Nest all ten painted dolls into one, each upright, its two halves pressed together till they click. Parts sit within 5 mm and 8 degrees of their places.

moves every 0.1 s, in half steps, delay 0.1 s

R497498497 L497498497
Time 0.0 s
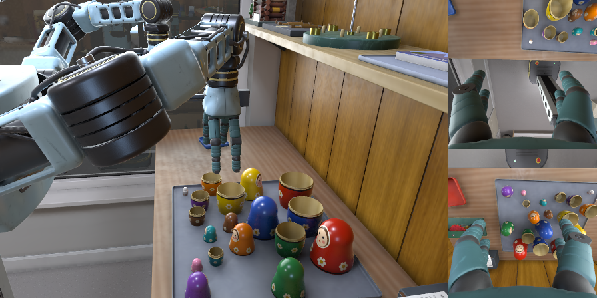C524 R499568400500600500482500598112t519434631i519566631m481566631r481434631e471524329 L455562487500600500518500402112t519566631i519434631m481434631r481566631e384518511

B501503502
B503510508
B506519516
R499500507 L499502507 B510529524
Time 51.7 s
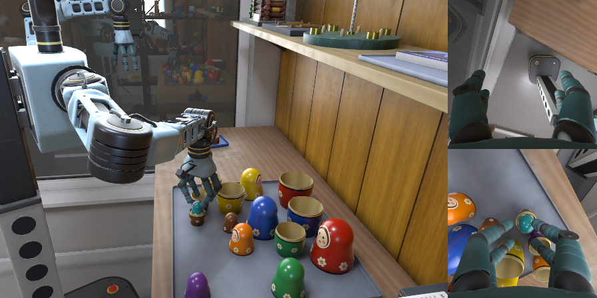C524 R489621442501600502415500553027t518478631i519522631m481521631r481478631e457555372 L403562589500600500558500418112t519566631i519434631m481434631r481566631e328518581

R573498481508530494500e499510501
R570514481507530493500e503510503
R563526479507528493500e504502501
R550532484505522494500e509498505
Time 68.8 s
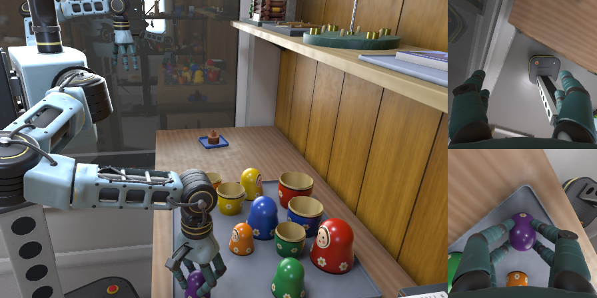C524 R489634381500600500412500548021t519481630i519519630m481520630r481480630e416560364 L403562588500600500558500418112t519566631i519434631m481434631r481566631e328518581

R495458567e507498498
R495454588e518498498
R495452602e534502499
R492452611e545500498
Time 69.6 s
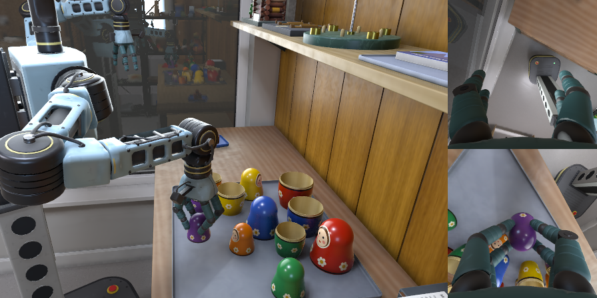C524 R487618415500600499412501548021t519481630i519519630m481520630r481480630e431559363 L403562589500600500558500418112t519566631i519434631m481434631r481566631e328518581

R493460619e608490522
R493462619e617486536
R493466619e620478544
R493472619e622472559
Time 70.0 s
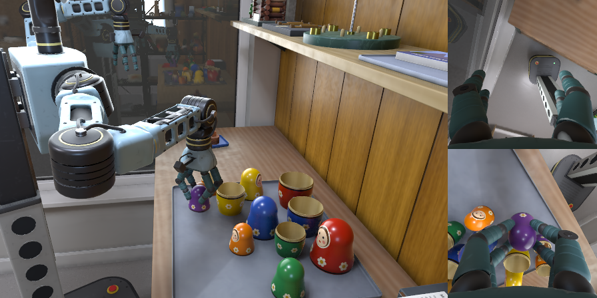C524 R486611436501600499412501548021t519481630i519519630m481520630r481480630e451557368 L403562589500600500558500418112t519566631i519434631m481434631r481566631e328518580

R493478619
R492486611
R493496595
R494508568
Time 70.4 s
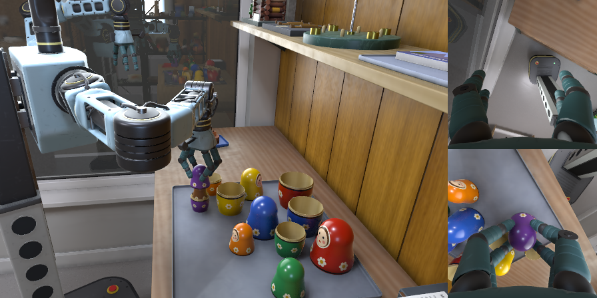C524 R486609453500600499412501548021t519481630i519519630m481520630r481480630e467553378 L403562589500600500558500418112t519566631i519434631m481434631r481566631e328518581

R496518543
R496516521
hold
hold
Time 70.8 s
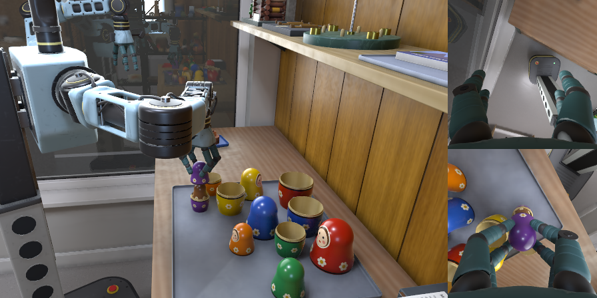C524 R485611461500600500412500548021t519481630i519519630m481520630r481480630e475551385 L403562589500600500558500418112t519566631i519434631m481434631r481566631e328518581

hold
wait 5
R498512496
R498526496t499508498i501483494m501483494r501517494
R498544496
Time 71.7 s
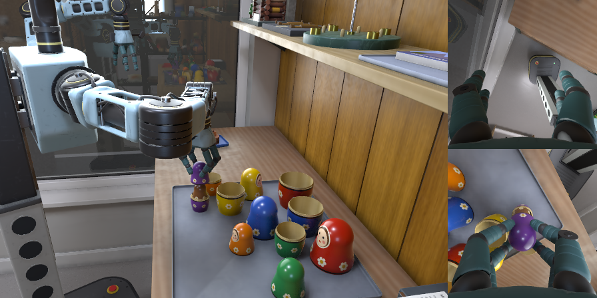C524 R485612461500600500412500548021t519481630i519519630m481520630r481480630e475551385 L403562589500600500558500418112t519566631i519434631m481434631r481566631e328518581

R497552497
R497548497t499509497i501484494m501484494r501517494
R499536499
R499526499
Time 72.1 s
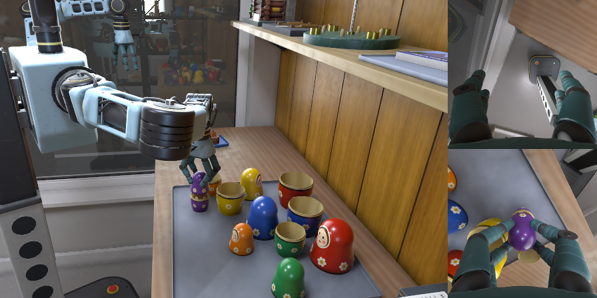C524 R485621461500600500412500548022t519481630i519519630m481519630r481480630e476553386 L403562589500600500558500418112t519566631i519434631m481434631r481566631e328518581

R499520499
R499518499
R499516499
R499516499
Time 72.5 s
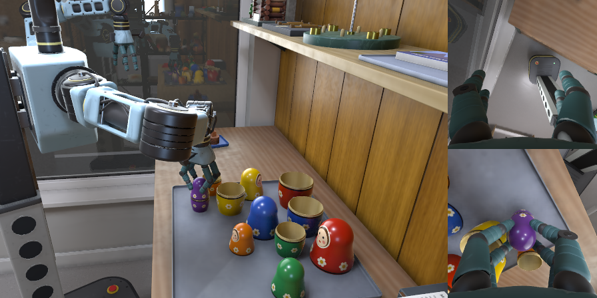C524 R485624461500600500412500548022t519481630i519519630m481519630r481480630e476553386 L403562589500600500558500418112t519566631i519434631m481434631r481566631e328518581

R499520499
Ri501484494m501485494r501517494
R500518497
hold
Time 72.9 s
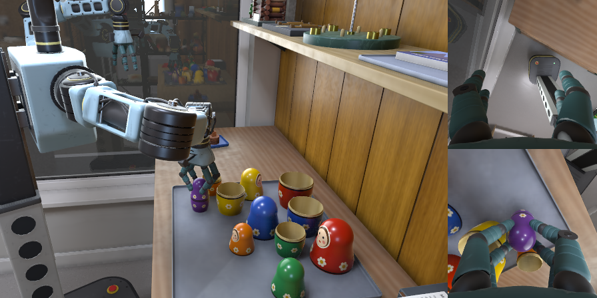C524 R485625461501600500412501548021t519481630i519518630m481519629r481480630e476553387 L402562589500600500558500418112t519566631i519434631m481434631r481566631e328518581

hold
R500508497
R500502497
R500500497
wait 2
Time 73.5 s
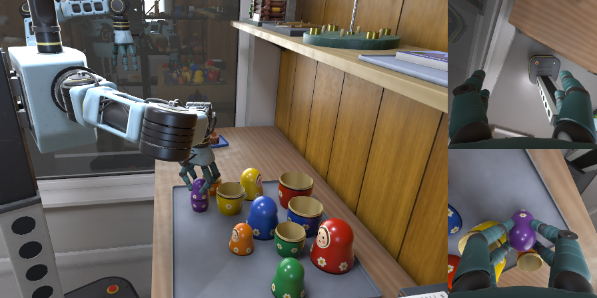C524 R485625461500600500412500548021t519481630i519518630m481519629r481480630e476553387 L403562589500600500558500418112t519566631i519434631m481434631r481566631e328518581

R499498499
R499488499
R500472500
R500450503
R502432510
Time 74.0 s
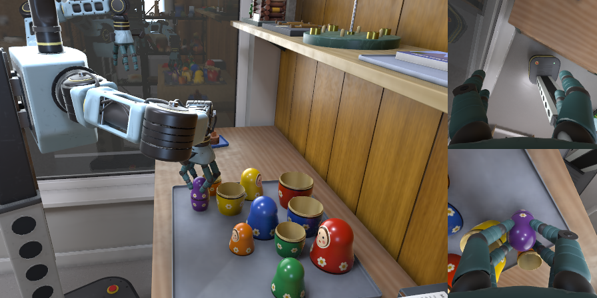C524 R485622461500600500412500548021t519481630i519518630m481519629r481480630e476553386 L403562589500600500558500418112t519566631i519434631m481434631r481566631e328518581

R507420528e516476523
R514420546e531466543
R522438570e546462568
R528462584e551472586
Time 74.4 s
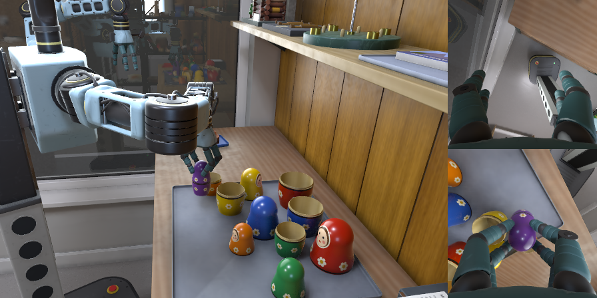C524 R487609467500600500412500548021t519481630i519518630m481519629r481480630e480548392 L403562589500600500558500418112t519566631i519434631m481434631r481566631e328518581

R527488585e547480590
R522506576
R516514556
R511514538
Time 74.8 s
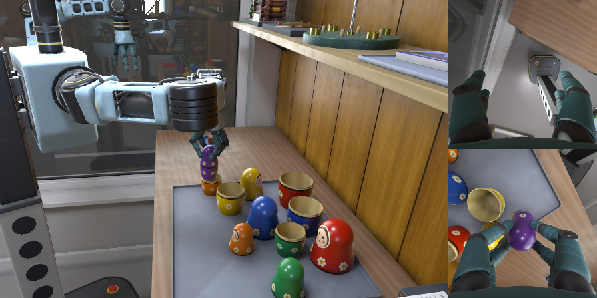C524 R492607481500600500412500548021t519481630i519518630m481519629r481480630e487545406 L403562589500600500558500418112t519566631i519434631m481434631r481566631e328518581

R505510521
hold
hold
hold
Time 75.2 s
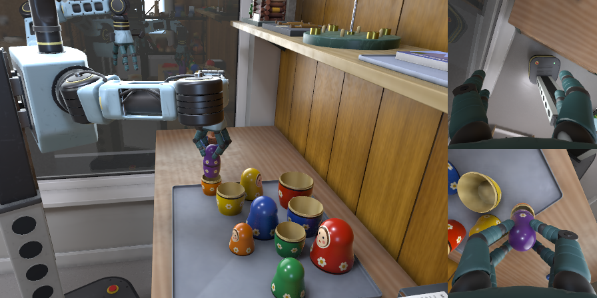C524 R493608485500600500412500548021t519481630i519518630m481519629r481480630e488545409 L403562589500600500558500418112t519566631i519434631m481434631r481566631e328518581

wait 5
R500498497
hold
hold
hold
R498512496
R497528494
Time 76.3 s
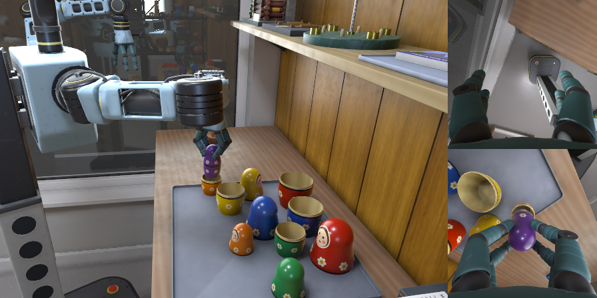C524 R493608485500600500412500548021t519481630i519518630m481519629r481480630e488545409 L403562589500600500558500418112t519566631i519434631m481434631r481566631e328518581

R496550496
R497564497
R499562499
R499552499
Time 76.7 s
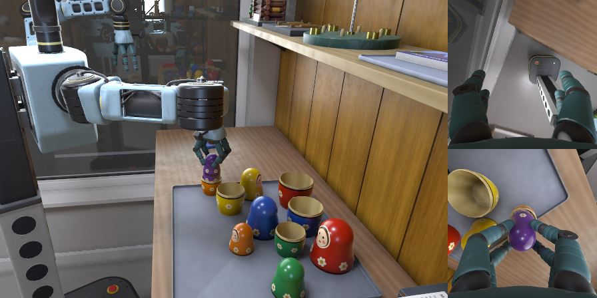C524 R493619484500600500412500548021t519481630i519518630m481519629r481480630e489549409 L403562589500600500558500418112t519566631i519434631m481434631r481566631e328518581

R497536497
R497524497
hold
R499504499
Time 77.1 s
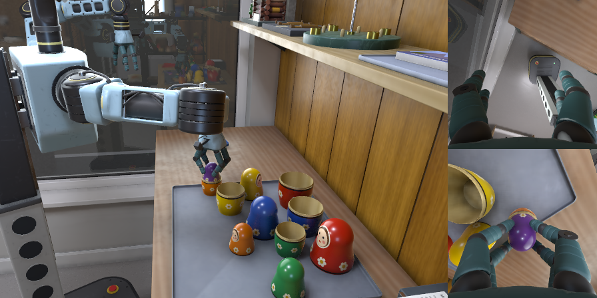C524 R493624484500600500412500548021t519481630i519518630m481519629r481480630e489551410 L403562589500600500558500418112t519566631i519434631m481434631r481566631e328518581

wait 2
Rt500507498i500488496m500488497r500513496
R500500497t500502499i500496499m500496499r500504499
R500498497t500499500i500501500m500501500r500499500
R500496497t500497500i500503500m500503500r500497500
R500484497t500495500i500505500m500504500r500495500
R501466499t500481500i500519500m500518500r500482500e499480499
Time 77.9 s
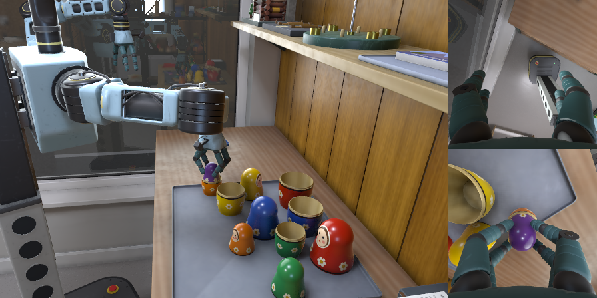C524 R493624484500600500412500548026t519479630i519521630m481522630r481478630e489551410 L403562589500600500558500418112t519566631i519434631m481434631r481566631e328518581

R508444497t499470501i500531500m500532500r500470500
R522430494t500468501i500534501m500533501r500467501
R553434487i500526500m500525500r500475500
R584446480t500488500
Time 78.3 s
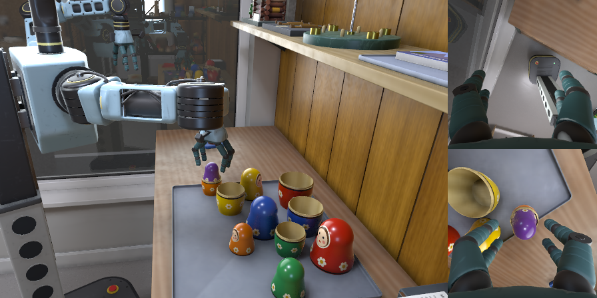C524 R496614484500600501412500548090t519446632i519552632m481552631r481447632e488547408 L403562589500600500558500418112t519566631i519434631m481434631r481566631e328518580

R607470474
R616488472
R618504470
R619514469m500501500
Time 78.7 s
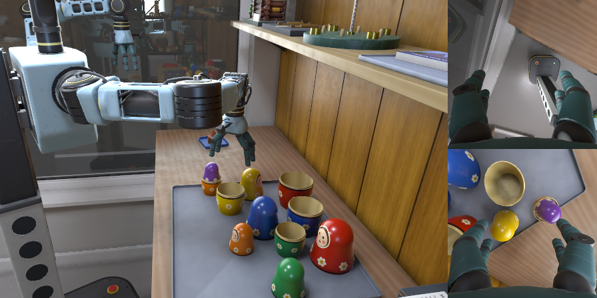C524 R514609480499600501412499548107t519438631i519562631m481561631r481439631e488547408 L403562589500600500558500418112t519566631i519434631m481434631r481566631e328518580

R619520469
R618522470e514506543
R616526472e515510552
R616526472e515512563
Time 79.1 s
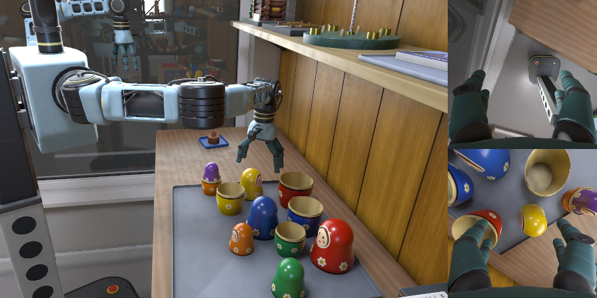C524 R533612475499600500412499548108t519438631i519562631m481562631r481438631e490548412 L403562589500600500558500418112t519566631i519434631m481434631r481566631e327518580

R607526474
R591522478
R569518482
R548512487
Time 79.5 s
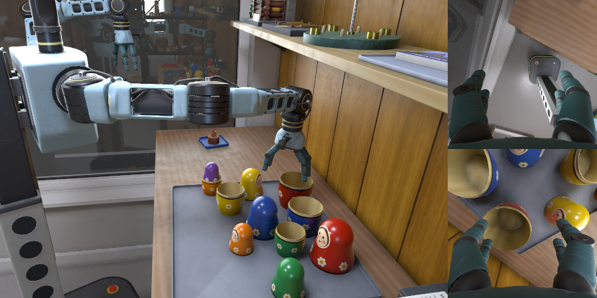C524 R553616470498600501412498548108t519438631i519562631m481562631r481438631e492551426 L403562589500600500558500418112t519566631i519434631m481434631r481566631e327518581

R527506492
hold
hold
hold
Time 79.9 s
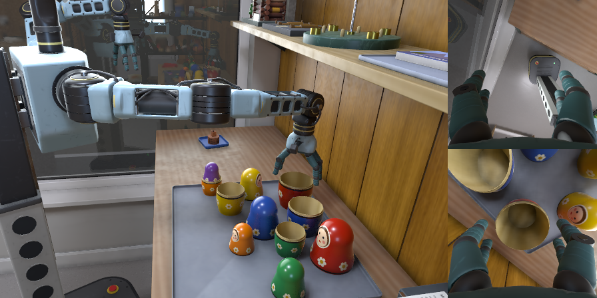C524 R558618469499600501412499548108t519438631i519562631m481562631r481438631e493553430 L403562589500600500558500418112t519566631i519434631m481434631r481566631e327518581

hold
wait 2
R497510500
R496520502
R496530502
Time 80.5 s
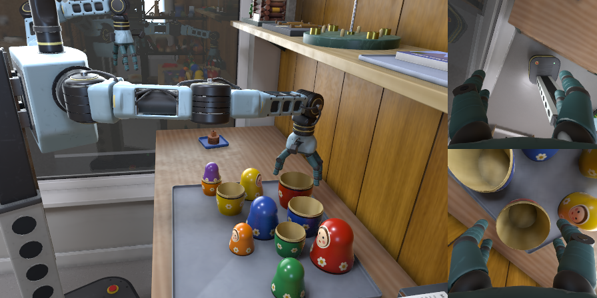C524 R558619469500600500412500548108t519438631i519562631m481562631r481438631e493553430 L403562589500600500558500418112t519566631i519434631m481434631r481566631e327518581

R497534500
R499528499
R499518499
hold
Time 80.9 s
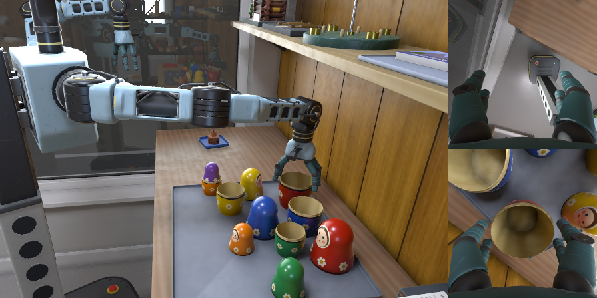C524 R558624469500600500412500548108t519438631i519562631m481562631r481438631e493556432 L403562589500600500558500418112t519566631i519434631m481434631r481566631e327518581

hold
R497500497
hold
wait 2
R497498500
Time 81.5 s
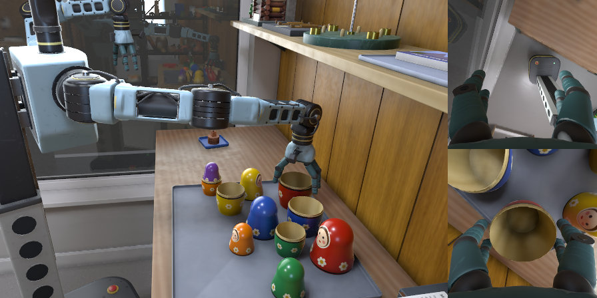C524 R558625469500600500412500548108t519438631i519562631m481562631r481438631e492556432 L403562589500600500558500418112t519566631i519434631m481434631r481566631e327518581

Rt500511500i500489500m500489500r500511500
Rt500503501i500495502m500494502r500505502
Rt500502500i500497500m500496500r500503500
Ri500499500
Rt500506500i500492501m500492501r500508501
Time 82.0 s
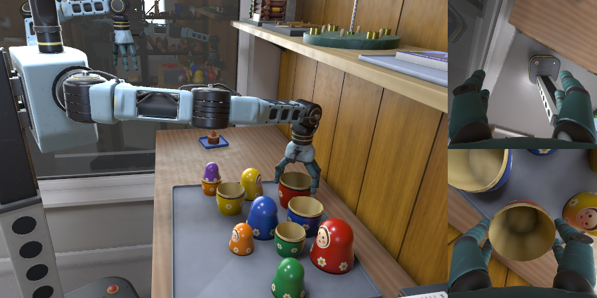C524 R558625469500600500412500548095t519444632i519556632m481555632r481444632e492556432 L403562589500600500558500418112t519566631i519434631m481434631r481566631e327518581

Rt500510501i500485502m500484502r500516502
Rt500512501i500481502m500481502r500519502
hold
R497490497t500510501
R494474497
R487452496500502500500
R476430494
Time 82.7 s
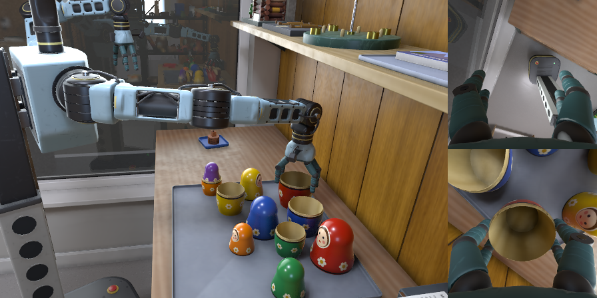C524 R558623469500600500412500548093t519446632i519555632m481554632r481445632e493554430 L403562589500600500558500418112t519566631i519434631m481434631r481566631e327518581

R454416487500504500500e493454434
R429410480500506500500e486450410
R404418471500508500500
R390432463500508503500
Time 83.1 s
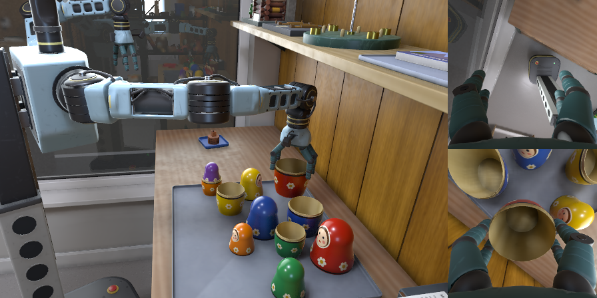C524 R550608467501600500414501550093t519446632i519555632m481554632r481445632e490546414 L403562589500600500558500418112t519566631i519434631m481434631r481566631e327518581

R381450455500508503500
R379466445500510503500
R379480436500510503500
R383490429500510503500
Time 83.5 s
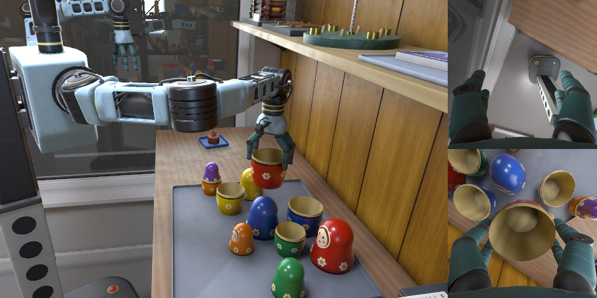C524 R530600459502600501417501555093t519446632i519555632m481554632r481445632e482546395 L403562589500600500558500418112t519566631i519434631m481434631r481566631e328518581

R387500422499510504500
R391508415499512504500
R399516409499512504500
R405522403500512503500e394542420
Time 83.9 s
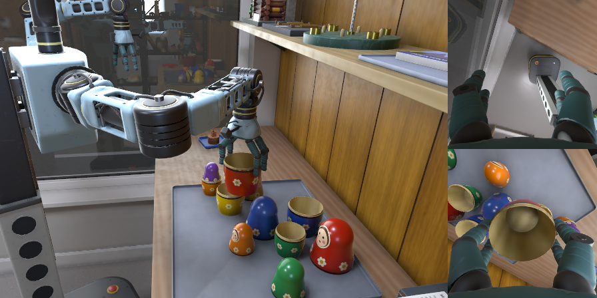C524 R513600448501600500420501560093t519446632i519555632m481554632r481445632e472550382 L403562589500600500558500418112t519566631i519434631m481434631r481566631e328518581

R412530398500510503500e383544426
R420538395500510503500e372550438
R427546394500510503500
R436556396499510501500
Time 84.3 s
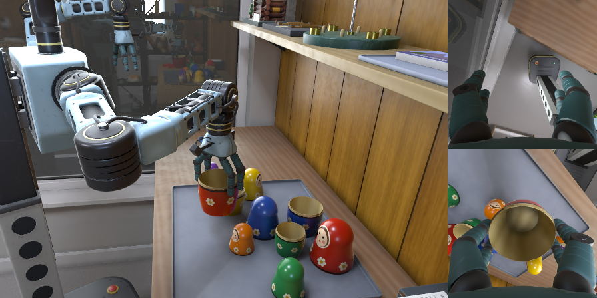C524 R496606428501600501424500566093t519446632i519555632m481554632r481445632e445560367 L403562589500600500558500418112t519566631i519434631m481434631r481566631e328517581

R446566406497508503500
R459570424e406510486
R474566449499504501500e438508494
R488556472
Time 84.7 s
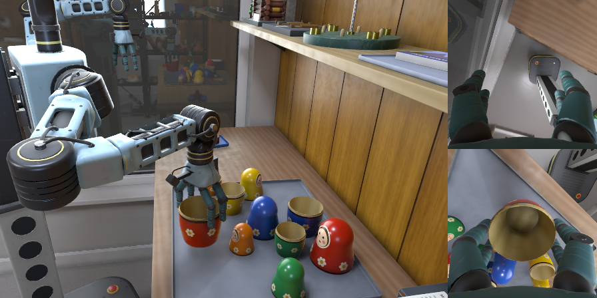C524 R487616414500600501427500569093t519446632i519555632m481554632r481445632e430562364 L403562589500600500558500418112t519566631i519434631m481434631r481566631e328517581

R494544489
R497532497
R499520499
hold
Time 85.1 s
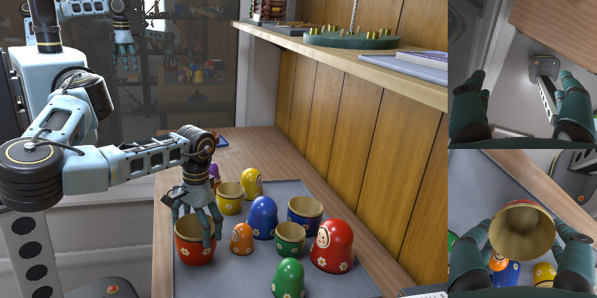C524 R486625411500600500428500569093t519446632i519555632m481554632r481445632e426563364 L403562589500600500558500418112t519566631i519434631m481434631r481566631e328518581

hold
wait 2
Rt499505501i500491501m500492501r500508501
R500502500t500499500i500499500m500499500r500499500
Rt500498500i500502500m500502500r500498500
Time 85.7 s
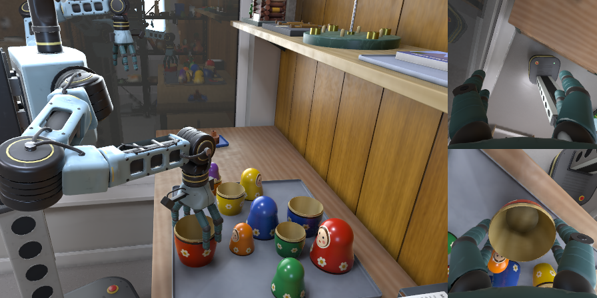C524 R486625411500600500428500569094t519445631i519555632m481554632r481445632e426562364 L403562589500600500558500418112t519566631i519434631m481434631r481566631e328518581

R500498500t500496500i500504500m500504500r500496500
R499484499
R500468500i500503500m500503500
R509450503t500498500m500503500r500498500e511504502
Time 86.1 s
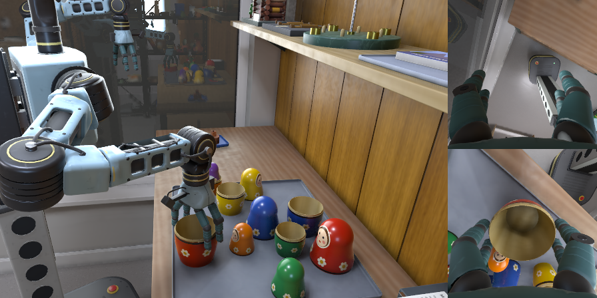C524 R486623411500600500428500569102t519441631i519559632m481559632r481441632e426562363 L403562589500600500558500418112t519566631i519434631m481434631r481566631e328518581

R524440506t500498500i500502500e530502503
R556448514m500502500e562498506
R581468521r500499500e588492511
R601492526
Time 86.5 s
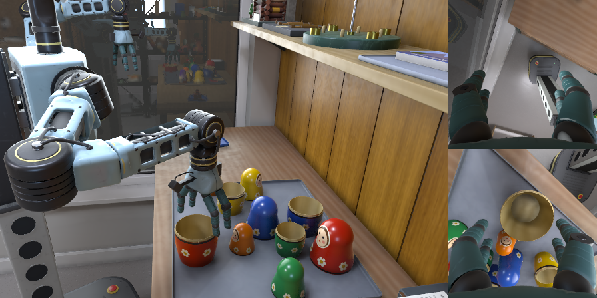C524 R492615412500600500428500570106t519439631i519561632m481561631r481439632e431562364 L403562589500600500558500418112t519566631i519434631m481434631r481566631e328518581

R603510528
R591524525
R574532520
R549534512
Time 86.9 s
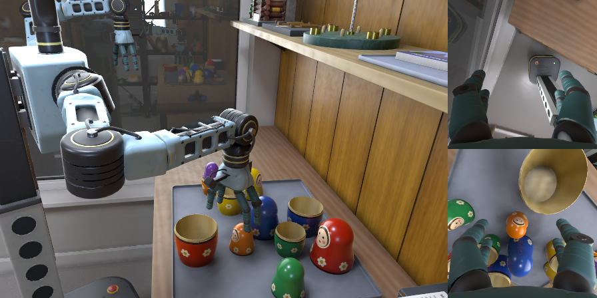C524 R511618417499600500428499569106t519439631i519561632m481561631r481438631e452558369 L403562589500600500558500418112t519566631i519434631m481434631r481566631e328518581

R527532506
R510522501
hold
hold
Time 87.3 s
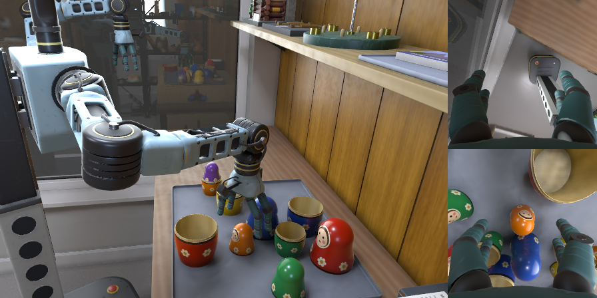C524 R515622418500600500428500569106t519439631i519561632m481561631r481438631e455557371 L403562589500600500558500418112t519566631i519434631m481434631r481566631e328518581

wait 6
R499498501
hold
hold
R497500500
hold
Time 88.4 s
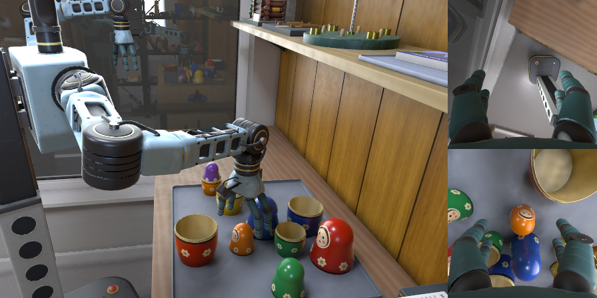C524 R515622418500600500428500569106t519439631i519561632m481561631r481438631e455557371 L403562589500600500558500418112t519566631i519434631m481434631r481566631e328518581

hold
R497510500t499511500i500489500m500489500r500511500
R497524500
R497536500t500511499i500490499m500490499r500510499
R497542500t500510499i500491499m500490499r500510499
